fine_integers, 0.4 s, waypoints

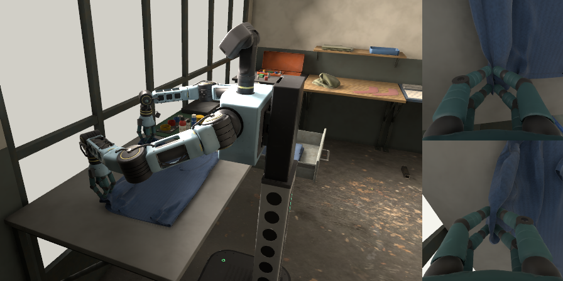R 600 -184 839, 5 -1 -100, -95 30 -5, 0, tips 19 -8 132, 19 8 133, -19 7 133, -19 -9 133. L 527 260 801, -14 0 -99, -99 -2 14, 0, tips 19 7 132, 19 -8 133, -19 -7 133, -19 9 133. Base. Camera -223 1137 1512, 31 -86 -40, -94 -35 3
60027,-18444,83901,-18412,25051,-551,0,1908,-771,13227,1857,776,13250,-1857,664,13289,-1857,-899,13256,52658,25965,80131,21665,-21286,-1463,0,1888,747,13185,1857,-794,13276,-1857,-678,13320,-1857,862,13288,0,0,0

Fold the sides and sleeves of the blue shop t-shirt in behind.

61422,-19139,84797,-18596,24606,-1063,27,1896,2498,11042,1857,-3599,9562,-1857,-3694,9515,-1857,3394,9657,53951,25991,80096,21715,-21422,-1387,0,1885,-2451,11026,1857,3584,9586,-1857,3699,9432,-1857,-3516,9597,-20,-13,-1
